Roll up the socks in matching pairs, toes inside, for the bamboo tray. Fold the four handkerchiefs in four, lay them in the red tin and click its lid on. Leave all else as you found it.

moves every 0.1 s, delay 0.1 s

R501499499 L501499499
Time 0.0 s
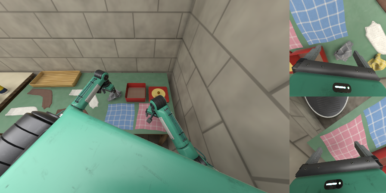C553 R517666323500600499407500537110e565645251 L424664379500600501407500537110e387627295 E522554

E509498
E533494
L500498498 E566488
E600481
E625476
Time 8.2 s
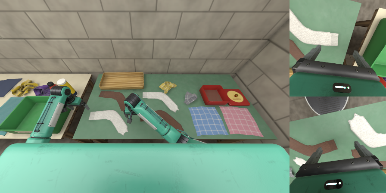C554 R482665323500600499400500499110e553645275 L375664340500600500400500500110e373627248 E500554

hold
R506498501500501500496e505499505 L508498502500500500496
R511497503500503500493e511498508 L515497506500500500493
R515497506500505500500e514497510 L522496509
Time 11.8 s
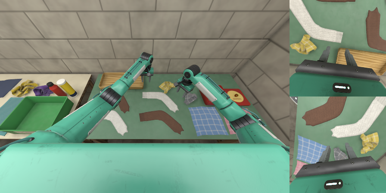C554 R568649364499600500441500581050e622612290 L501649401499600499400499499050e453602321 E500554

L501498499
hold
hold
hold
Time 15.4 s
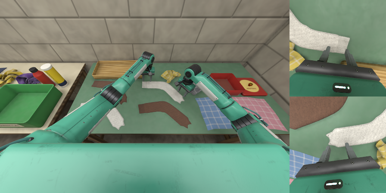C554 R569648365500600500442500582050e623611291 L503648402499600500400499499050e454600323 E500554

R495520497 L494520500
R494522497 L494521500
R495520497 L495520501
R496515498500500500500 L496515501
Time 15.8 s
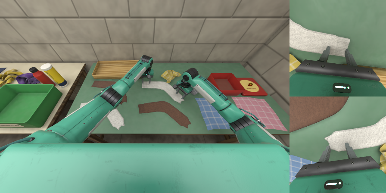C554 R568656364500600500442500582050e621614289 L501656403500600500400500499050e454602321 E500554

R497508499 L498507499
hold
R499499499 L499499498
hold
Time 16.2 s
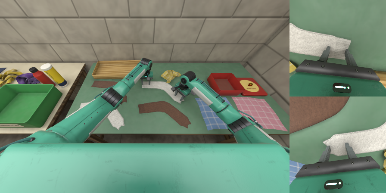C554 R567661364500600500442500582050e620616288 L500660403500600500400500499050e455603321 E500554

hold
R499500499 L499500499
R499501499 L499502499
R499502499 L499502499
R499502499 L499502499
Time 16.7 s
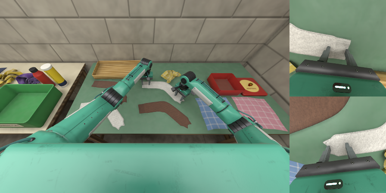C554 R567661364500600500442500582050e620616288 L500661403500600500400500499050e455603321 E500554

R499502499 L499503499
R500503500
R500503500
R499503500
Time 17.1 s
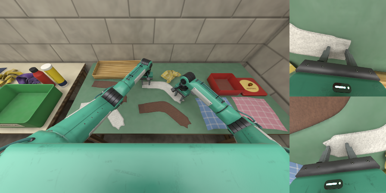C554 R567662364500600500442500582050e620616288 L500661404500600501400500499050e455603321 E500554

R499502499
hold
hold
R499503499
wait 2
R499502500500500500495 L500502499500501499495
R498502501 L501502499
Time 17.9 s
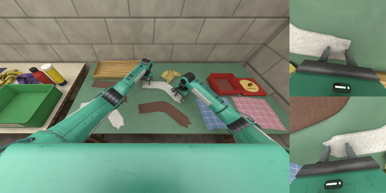C554 R567663364500600500442500582050e620616289 L500661404500600501400500499050e455602322 E500554

R498502502500500500494 L502503499500500500490
R498502502 L502502498
R498502501500500500495 L502502498500500499495
R498502501 L502502498
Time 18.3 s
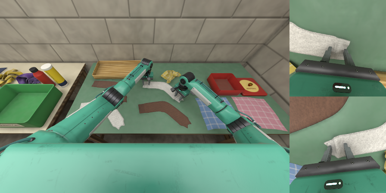C554 R566663365500600500442500582040e619617289 L501661404500600501400500500041e456602322 E500554

R497502501500500500495 L502502499500500500495
R497502502 L503503499
R498502502499500500494 L503503499500500500494
R497502502 L502502498
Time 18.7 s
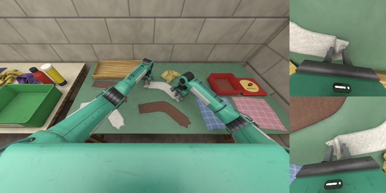C554 R566663366500600500442500582031e618617290 L502661404500600501400500500031e457601322 E500554

R497502502500500500495 L502502498500500499495
R497503502 L502502498
R498502501500500500495 L502503498500500500495
R498502501 L503503498
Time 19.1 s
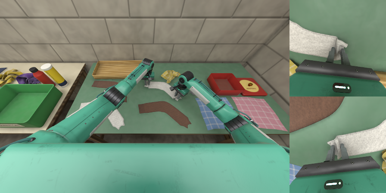C554 R565663367500600500442500582020e617617291 L503661404500600501400500500020e458601322 E500554

R498502501500500500495 L503502498499500500495
R497502502 L502502498
R497502502500500499495 L502503498500500499495
R497502501500500499495 L502503499500500499495
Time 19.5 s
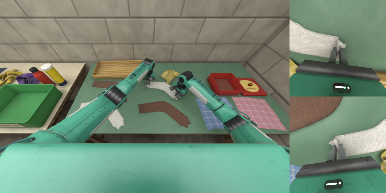C554 R564663368499600500442500582010e616617292 L505661404500600500400500500011e460600322 E500554

R498502500
L500502498
hold
L499503499500500500490
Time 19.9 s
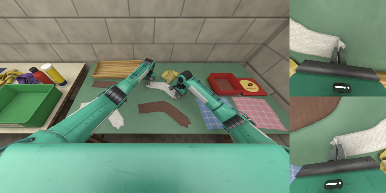C554 R564663369500600500442500582004e616617292 L506661404500600500400500500005e460599322 E500554

hold
R499503500
hold
hold
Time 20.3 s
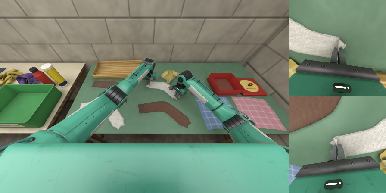C554 R564663369500600500442500582004e616617292 L506661404500600500400500500004e461599322 E500554

hold
R498495498 L498495497
R497486496 L497486496
R496475495 L495476495
R495468493 L494468493
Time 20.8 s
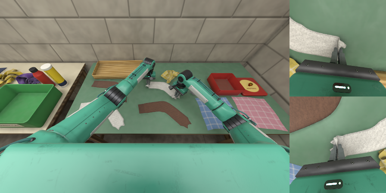C554 R563661368500600500442500582004e616616292 L505659403500600500400500500004e459601321 E500554

R495465492e505488508 L494465492
R495464493e511479512 L494464492
R495466493e514472514 L495466492
R494469492e514470513 L493470492
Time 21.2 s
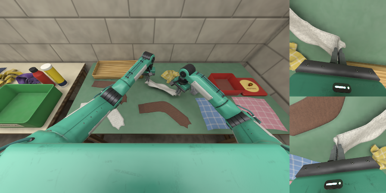C554 R562647366500600500442500582004e619611295 L503645400500600501400500500004e454602322 E500554

R493476492e511474511 L492476492
R492483492e508480509 L492484491
R489490491e505485507 L489491491
R486495491e499493506 L486496491
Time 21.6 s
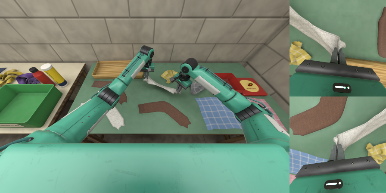C554 R559637363501600500442500582004e624600299 L501635397500600500400500500004e450603322 E500554

R481498490e494500506 L481498489500499500500
R477498490500499501500e492498509 L476499488
R472497489e491494513 L471498487
R469497488500499500500e486498514 L468498486
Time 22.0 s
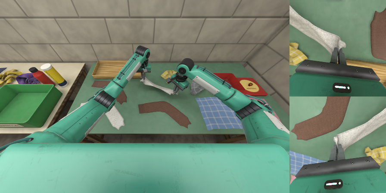C554 R552635359500600500442500581004e623598302 L493634393500600501400500499004e443608319 E500554

R464497487e481500516 L464498486500499500500e469510493
R460498487499499500500e480496519 L460498486500498500500e458504494
R458498488e477497520 L457499485e448497496
R456498487500498500500e474495521 L454499484499499500500e440491496
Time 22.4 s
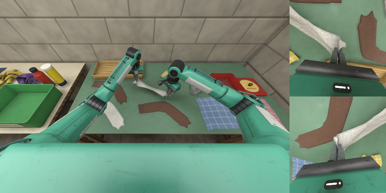C554 R538635354500600500441500581004e617596308 L479634387500600501400500498004e429613316 E500554

R453498486e472493522 L451499483499499500500e437485494
R452497486e467497521 L450498483499498500500e437480491
R451498486500499501500e463501519 L449498483e437476488
R451498486500498501500e463494521 L449498484500498499500e439472486
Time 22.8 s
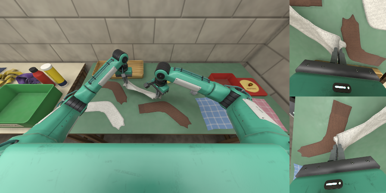C554 R519634348500600500440500580004e605594317 L460633380500600501400500496004e403607312 E500554

R452498486e462492520 L449499484e444470483
R452498486500498500500e458497516 L449499484499498500500e453477479
R452499487e456503511 L451499484499498500500
R454499488e456503509 L453499485
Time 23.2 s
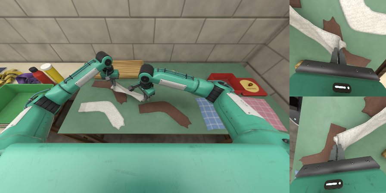C554 R498633343500600500438500578004e589593325 L438633374500600500400500494004e379596304 E500554

R455498488500499501500 L453499485500499500500
R456498488500498501500 L454498486500498500500
R459499488 L457498486
R462499489500499500500 L461498487500499501500
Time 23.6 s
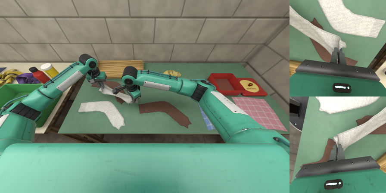C554 R479633338500600499436500577004e570594328 L418633367501600500400501492004e365593292 E500554

R466499490500499500500 L465499488500499501500
R469498491 L468499490500498500500
R473499493500499501500e474496500 L472499491
R477499494 L476499492
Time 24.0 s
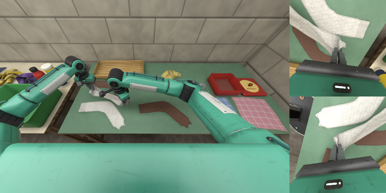C554 R463633334500600499435501576004e555594328 L402633363501600500401501490004e357589282 E500554

R482499494 L481498493
R487498495 L487498494500499501500
R494499497501499500500 L494498496
L499499498
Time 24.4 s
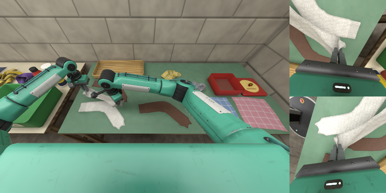C554 R455633332500600499435501576004e548592328 L394633360500600500401500489004e353586277 E500554

R501499499
hold
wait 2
R502499499
R503499499 L502499500
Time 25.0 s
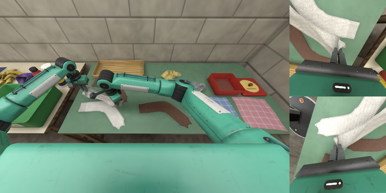C554 R454633331500600500434500575004e547592328 L393633360500600500401500489004e353586276 E500554

hold
hold
hold
hold
R501503498 L501502497
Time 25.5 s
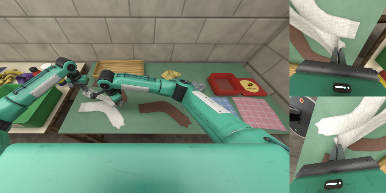C554 R455633332500600500434500575004e547592328 L394633360500600500401500489004e353586277 E500554

R501507496 L501505495
R500511494 L500509494
R499513493 L500511493
R499516492 L499514492
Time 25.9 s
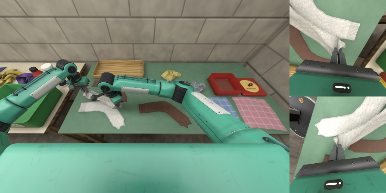C554 R455636330500600500434500575004e547594327 L393636358500600500401500489004e353586275 E500554

R500517491 L499514492
R500516491 L499514492
R499515491 L499514491500500500500
R499515491 L499514491
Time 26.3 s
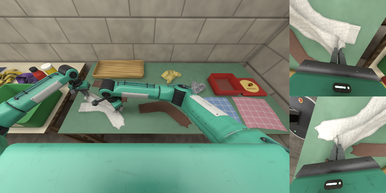C554 R454643327500600500434500575004e547598325 L393642355500600500401500489004e352587272 E500554

R498514490e497505496 L498513490e497498494
R497513490 L497513489
R496513489 L496513489
R496514489 L496513489
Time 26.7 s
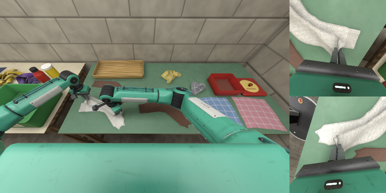C554 R453650323500600500434500575004e546601323 L391649351500600500401500489004e350587269 E500554

R496514489 L496513489
R496515488 L496515488
R496515488 L496515488
R497514489 L497514489
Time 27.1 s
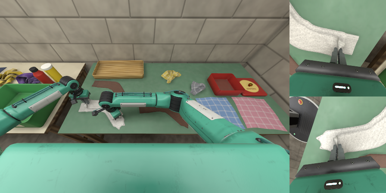C554 R451657318500600500434500575004e544605320 L389656347500600500401500489004e349587265 E500554

R498511491 L497511491
R499506494 L499506494
L500501497
hold
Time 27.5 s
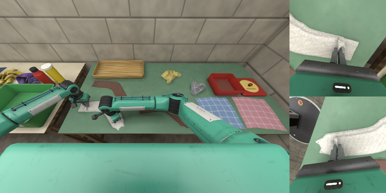C554 R450661316500600500434500575004e543608318 L388660344500600500401500489004e348587263 E500554

hold
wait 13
R499500498 L500499498
R498501496 L500500497
R497501495 L500500496
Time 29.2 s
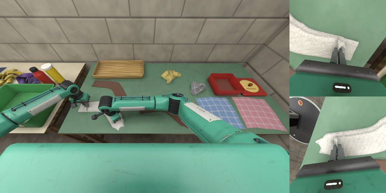C554 R449661315500600500434500575004e543608318 L388660344500600500401500489004e348587262 E500554

R497500494 L500500496
R498500495 L500500496
R498500496 L500500497
hold
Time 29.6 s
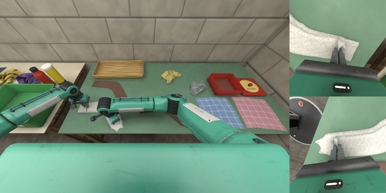C554 R448661314500600500434500575004e541608318 L388660343500600500401500489004e348586261 E500554

R500500498
Re499497502
R501500499
hold
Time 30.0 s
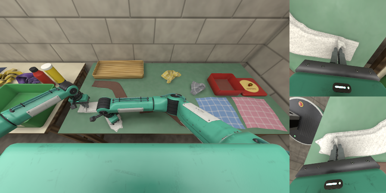C554 R447661313500600500434500575004e541608318 L388660343500600500401500489004e347586261 E500554

hold
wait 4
R502500498500500500507 L500500498500500500510
R503500497 L498500498500500500507
R503499496500500500508 L497499499500500500506
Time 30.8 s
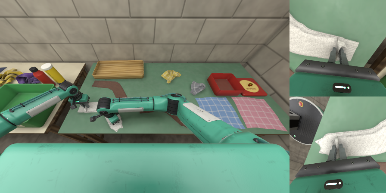C554 R448661313500600500434500575011e541608318 L387660343500600500401500489014e347586261 E500554

R503499496 L496499499
R504499496500500500507 L496499499500500500514
R504500496 L496499498
R504500496500500500508 L497499498500500500508
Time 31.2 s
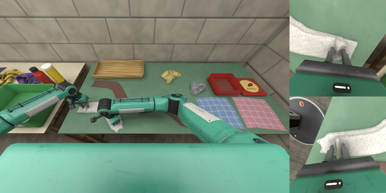C554 R449661312500600500434500575026e542608318 L386660342501600500401500489026e347585260 E500554

R504499495 L496499499
R504499495500500500507 L496499499500500500507
R503500496 L496499499
R503500496500500500508 L497499499500500500508
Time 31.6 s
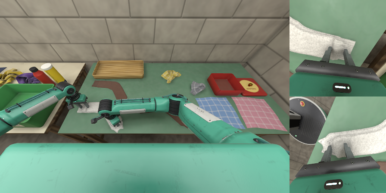C554 R450661310500600500434500575041e543609318 L384660342501600500401501489041e346584260 E500554

R504499496 L497499499
R504499496500500500507 L497499498500500501507
R504499496 L496499498
R503500496 L497499499
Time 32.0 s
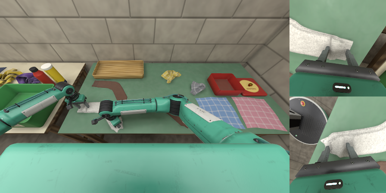C554 R451661309500600500434500575056e544609318 L382660342500600500401500489056e346584259 E500554

hold
hold
hold
R501494499
R501488499
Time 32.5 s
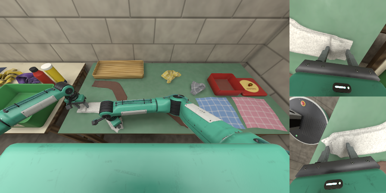C554 R452661308500600500434500575056e545610317 L381660342500600500401500489056e346583259 E500554

R501483499
R501480499
R500479500
R501479500
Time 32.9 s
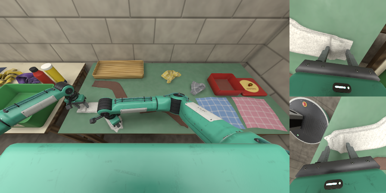C554 R452654308500600500434500575056e545608319 L381660342500600500401500489056e346583259 E500554

R505480500
R511481502501499499500
R519481505503498498500e511487510
R526480507504497497503
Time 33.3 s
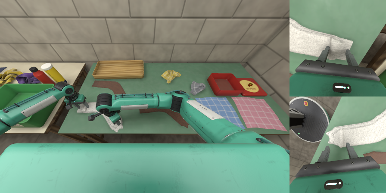C554 R455646309501600501433500574056e545605321 L381660342500600500401500489056e346583259 E500554

R532480510504496496500
R538480511505495495500e526475517
R542480513506495495500e530462521
R546479514506494494500e533452522
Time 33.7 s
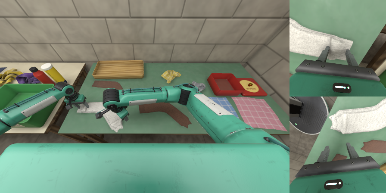C554 R469638314506599508429499570059e554597326 L381660342500600500401500489056e346583259 E500554

R547480514506494494500e534455517
R547481514506494494500e534452514
R545482514506495494500e534459509
R543483513506495494500e532472503
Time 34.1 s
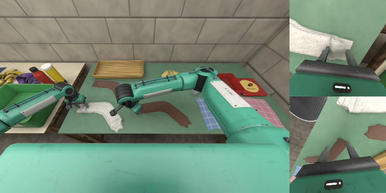C554 R488630321513597518423499563059e569578334 L381660342500600500401500489056e346583259 E500554

R538486511505496495500e528477500
R533488510504496496500e525467501
R526490508503497497500e518471500
R519492505502498497500e513484499
